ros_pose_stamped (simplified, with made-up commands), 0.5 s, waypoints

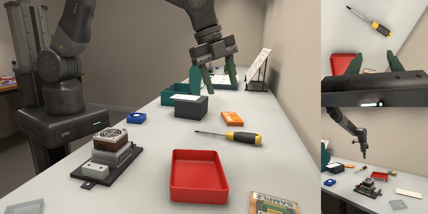R 635 154 980, 28 13 -95, 63 72 29, 58. Camera 853 -383 1089, -60 75 -29, 78 62 -1
pose: {position: {x: 0.6347, y: 0.1537, z: 0.9802}, orientation: {x: 0.355, y: 0.921, z: 0.113, w: 0.111}}
gripper: {position: 0.0577}

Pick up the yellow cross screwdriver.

pose: {position: {x: 0.7064, y: 0.2235, z: 0.9130}, orientation: {x: 0.014, y: 0.999, z: 0.019, w: 0.034}}
